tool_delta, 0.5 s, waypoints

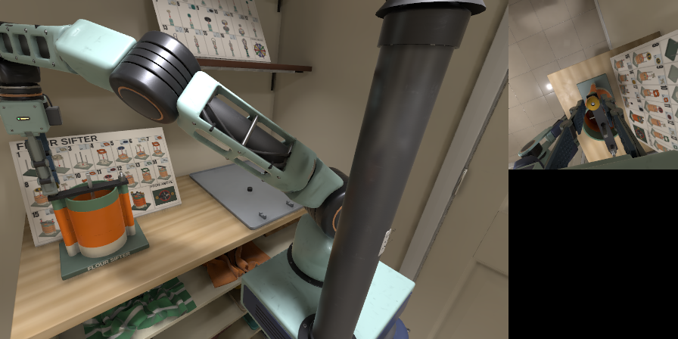R -451 267 482, 0 100 0, -54 0 84, 37. Base. Camera 499, 2 40 92, 100 -6 0

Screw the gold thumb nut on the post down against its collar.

R500500500500500375500 B500500500
